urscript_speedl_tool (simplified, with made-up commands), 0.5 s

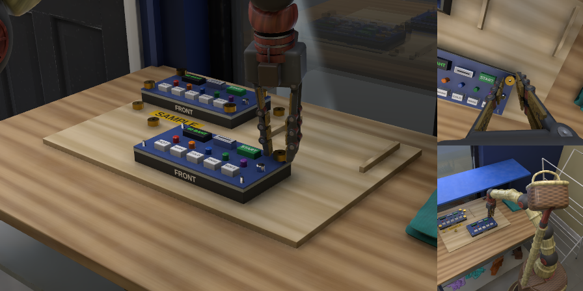R 86 514 1099, 5 100 6, 94 -3 -33, 29. Base. Camera 589, -1 42 91, 100 3 0

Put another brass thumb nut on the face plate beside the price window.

speedl(in_tool([0.011, -0.025, -0.026, 0.00, 0.02, -0.03]), a=5)
rq_move(199)
set_base([0.000, 0.000, 0.000])
